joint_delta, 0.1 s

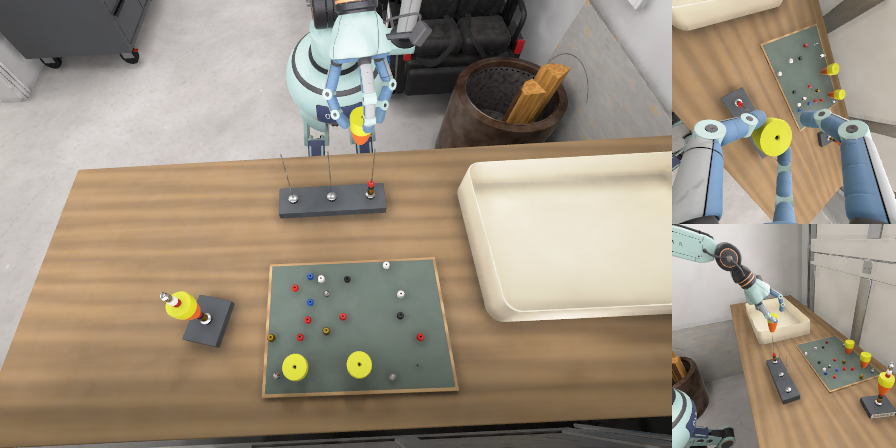R joints -3 -14 115 2 37 55, 442 27 283, 52 5 -85, 51 -82 26, 46, tips 0 -32 147, 26 15 146, -28 17 147. Torso joints 206. Base. Camera 842 -24 689, -46 -1 -89, 5 100 -4

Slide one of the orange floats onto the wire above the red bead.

R483491519489472523497t500501500i500500500m502497500 B500500500
